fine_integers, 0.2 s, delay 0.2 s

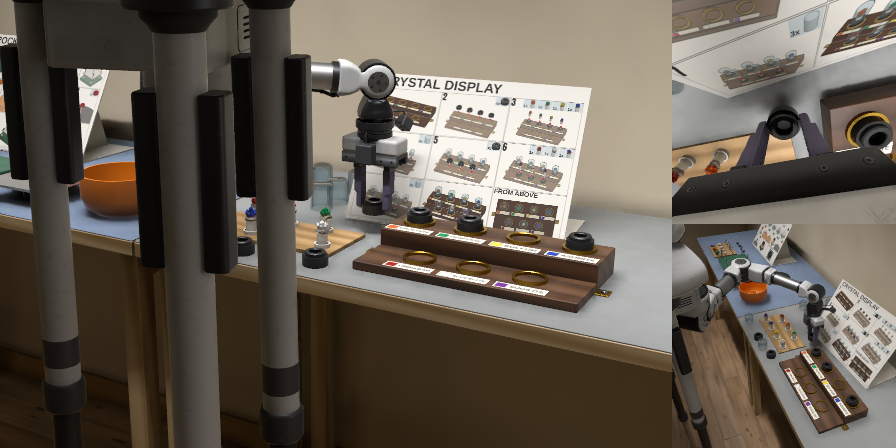R 717 -147 862, 0 0 -100, -26 -96 0, 43. Base. Camera -992 -512 1355, 93 24 -29, 25 -97 0
71734,-14657,86165,31106,-4189,49,4292,0,0,0

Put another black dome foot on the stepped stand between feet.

68633,-22271,90950,31117,-4194,36,3950,1,10,-1
